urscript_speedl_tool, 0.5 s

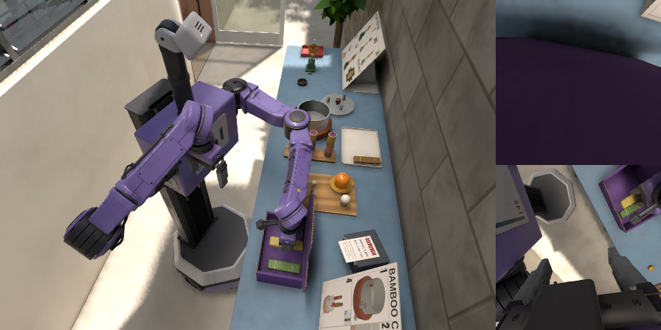R -141 669 526, 0 100 0, 84 0 -55, 94. L 92 956 448, 0 100 1, -19 1 -98, 33. Base. Camera 1042, -3 77 64, 100 4 0

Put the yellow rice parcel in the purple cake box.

speedl(in_tool([0.000, 0.000, 0.000, 0.00, 0.00, 0.00]), a=5) # right
rq_move(0) # right
speedl(in_tool([0.009, 0.000, 0.098, 0.00, 0.00, 0.00]), a=5) # left
rq_move(177) # left
set_base([0.000, 0.000, 0.000])
